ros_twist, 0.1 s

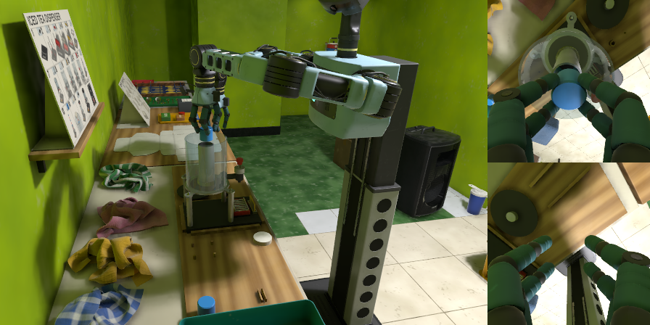R 415 -326 1022, 0 0 -100, -65 -76 0, 36, tips 19 -26 132, 19 26 131, -19 26 131, -19 -26 131. L 500 -17 1118, 0 0 -100, -65 -76 0, 19, tips 19 18 130, 19 -18 130, -19 -18 131, -19 19 130. Base. Camera 640 1082 1484, -21 -89 -40, -97 23 2

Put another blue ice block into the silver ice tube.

right_twist: {linear: {x: 0.005, y: 0.019, z: 0.001}, angular: {x: 0.00, y: 0.00, z: 0.00}}
right_gripper: {position: 0.036}
right_thumb: {thumb_x: 0.000, thumb_y: 0.000, thumb_z: 0.000}
right_index: {index_x: 0.000, index_y: 0.000, index_z: 0.000}
right_middle: {middle_x: 0.000, middle_y: 0.000, middle_z: 0.000}
right_ring: {ring_x: 0.000, ring_y: 0.000, ring_z: 0.000}
left_twist: {linear: {x: -0.003, y: 0.018, z: -0.008}, angular: {x: 0.00, y: 0.00, z: 0.00}}
left_gripper: {position: 0.005}
left_thumb: {thumb_x: 0.000, thumb_y: 0.000, thumb_z: 0.000}
left_index: {index_x: 0.000, index_y: 0.000, index_z: 0.000}
left_middle: {middle_x: 0.000, middle_y: 0.000, middle_z: 0.000}
left_ring: {ring_x: 0.000, ring_y: 0.000, ring_z: 0.000}
cmd_vel: {linear: {x: 0.000, y: 0.000}, angular: {z: 0.00}}
